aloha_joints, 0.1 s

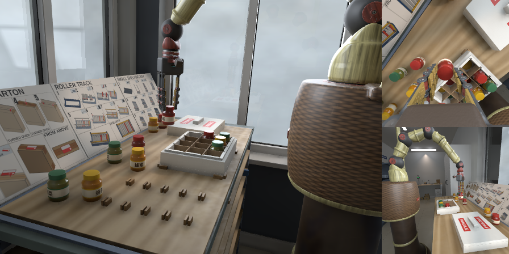R joints -5 30 35 77 0 37 40, 657 54 199, 1 0 -100, -58 -82 0, 40. Torso joints 418. Base. Camera 102 972 395, 43 -87 -26, -89 -46 6
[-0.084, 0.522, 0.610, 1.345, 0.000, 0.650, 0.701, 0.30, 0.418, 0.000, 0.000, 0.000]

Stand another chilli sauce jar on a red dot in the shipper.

[-0.082, 0.411, 0.668, 1.478, 0.000, 0.582, 0.699, 0.24, 0.418, 0.000, 0.000, 0.000]
